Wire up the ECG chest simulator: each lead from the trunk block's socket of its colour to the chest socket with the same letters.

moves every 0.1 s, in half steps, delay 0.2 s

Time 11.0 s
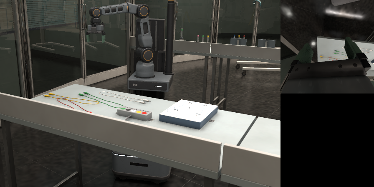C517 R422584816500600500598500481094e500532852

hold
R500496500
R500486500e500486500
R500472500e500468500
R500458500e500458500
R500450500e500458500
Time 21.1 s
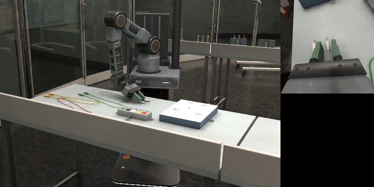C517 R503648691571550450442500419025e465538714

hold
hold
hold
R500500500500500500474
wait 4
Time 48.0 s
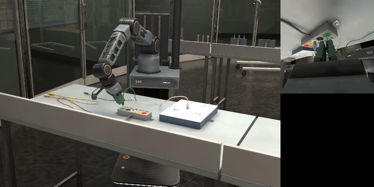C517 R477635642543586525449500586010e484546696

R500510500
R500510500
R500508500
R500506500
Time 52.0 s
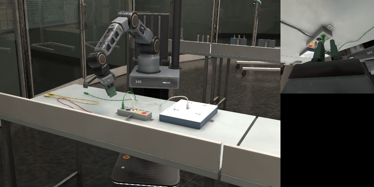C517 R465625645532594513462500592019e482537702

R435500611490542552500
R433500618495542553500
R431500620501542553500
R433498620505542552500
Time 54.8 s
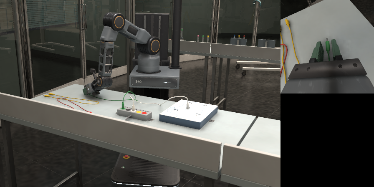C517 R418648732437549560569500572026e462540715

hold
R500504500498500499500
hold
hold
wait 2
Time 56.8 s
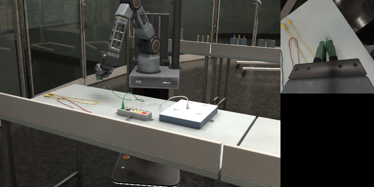C517 R445623721460574554582501558010e490511729

R628506445468524481500
R628506443468522481500
R626504443466522482500
R626504443465522484500
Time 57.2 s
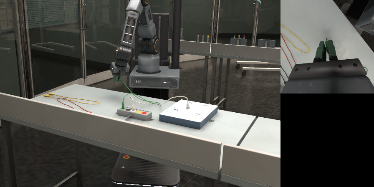C517 R473623708479589540590501543010e501507732

R626504442466524486500
R626504442466524488500
R626502442464522488500
R626500442465522490500
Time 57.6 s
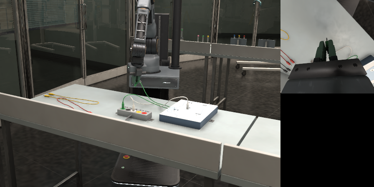C517 R500624696494598518596501527010e510505736

R622500443465522492500
R617502442466522494500
R612500445466520496500
R605498449468518496500
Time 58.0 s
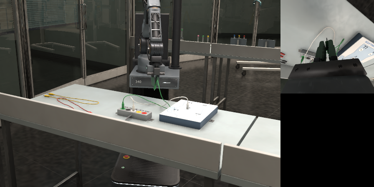C517 R527624683499600492599501511010e518505736

R594500454470518497500
R586500458471518499500
R579498462473516501500
R571498463473516501500
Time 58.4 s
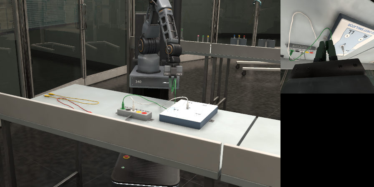C517 R546624674499596472600501498010e525507733

R558502469476514502500
R540510478482510501500
R522522488488506501500
R509534496
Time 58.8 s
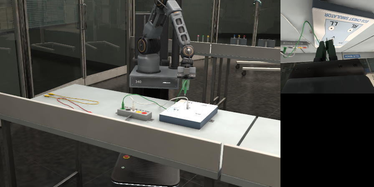C517 R562624666493589455599501486010e535511730

R503534497
R500524500
R498512500
R498506500
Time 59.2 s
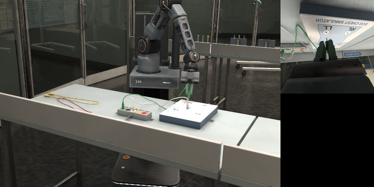C517 R565630665491587451599501484010e540515725

hold
hold
hold
R500502500
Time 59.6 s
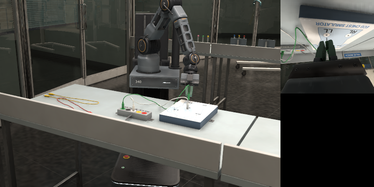C517 R565632665492587451599500484010e541516724

R502506500
R501510498
R500510498
R500510500
R500512500
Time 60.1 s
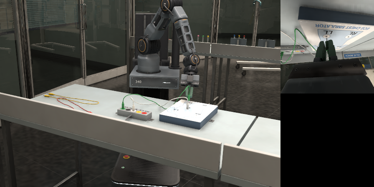C517 R565634665491587451599501484010e542517723

R500512500
R500506500500500498500
hold
hold
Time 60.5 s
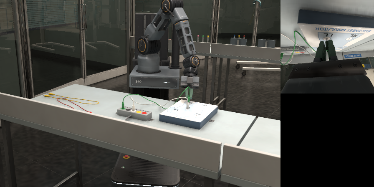C517 R565636665491586450599500484010e543518722

R500512500
R498522500
R498526499
R498528500
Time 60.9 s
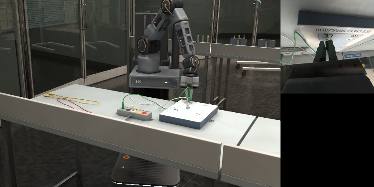C517 R565637665492586450599500484010e543518722

R500530500
R500526500
hold
hold
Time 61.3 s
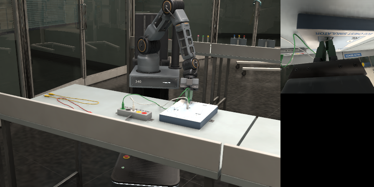C517 R565638665492585448599500483010e544520721

R500514500
R500504500
R498498500
R500494500
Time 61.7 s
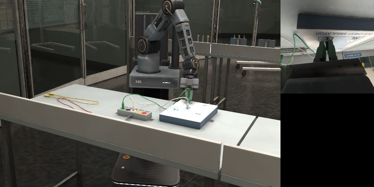C517 R565638665492586449599500484010e544520721

hold
R500494500
hold
hold
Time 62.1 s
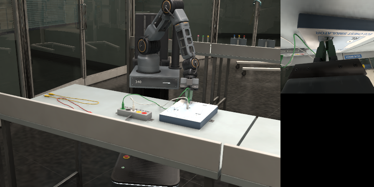C517 R565638665492587451599500484010e544519721

R500500500500500500500
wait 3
R500500500500500500510
R500500500500500500508
hold
hold
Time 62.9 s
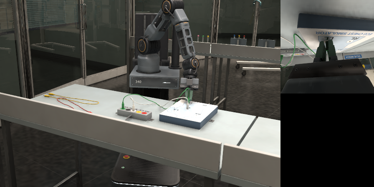C517 R565638665492587451599500484010e544519721

hold
hold
R499496504
R500486508
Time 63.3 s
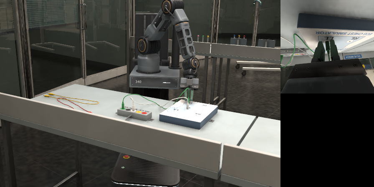C517 R565638665492587451599500484018e544519721

R501470518500502500500
R498452532502504500500
R486442534508512500500
R461448526518528498500
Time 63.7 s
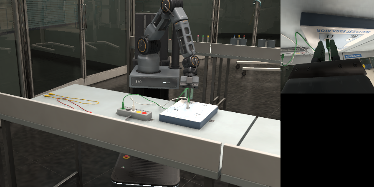C517 R565635667492587451599500483018e542517724

R433464513529544491500
R405484499535558483500
R384496488538566478507
R370500483538568472500
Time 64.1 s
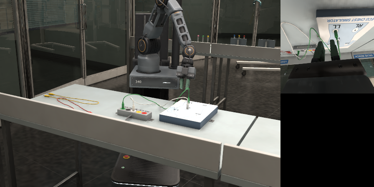C517 R554623672486594468591499459018e530509731

R365502480535568466500
R365500478528568464500
R366500476524568463500
R367500472519568460500
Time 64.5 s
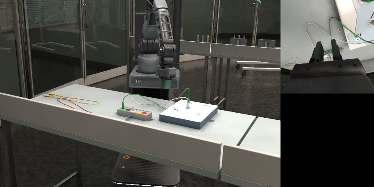C517 R529623668497600497563499423025e519509726

R368500469512568458500
R366498468506568457500
R364496466499566457500
R363496462493566456500
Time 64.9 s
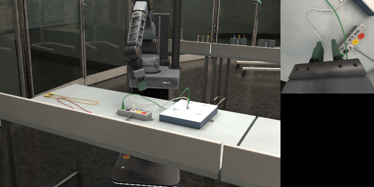C517 R496623661534594503509500400025e495517717

R362496460487568458500
R364496460483568459500
R371502462478568460500
R384516465473566466500
